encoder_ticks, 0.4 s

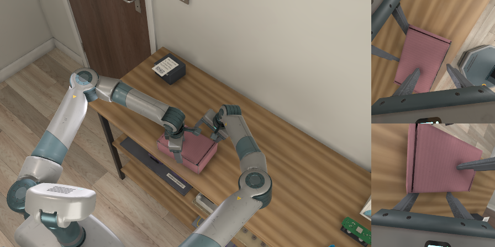R joints 92 15 -101 65 -66 63 44, 739 24 47, 0 42 -91, -1 91 42, 90. L joints 101 22 -102 105 90 -79 22, 601 50 82, 15 0 -99, -86 -50 -13, 89. Torso joints 605. Base. Camera -23 -432 1362, 47 34 -81, 58 -82 -1
3100,2215,897,2787,1301,2764,2545,90,3202,2302,886,3239,3069,1154,2300,89,605,0,0,2048

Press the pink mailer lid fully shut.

3099,2215,897,2785,1301,2764,2544,90,3195,2302,883,3238,3064,1157,2301,89,605,0,0,2048
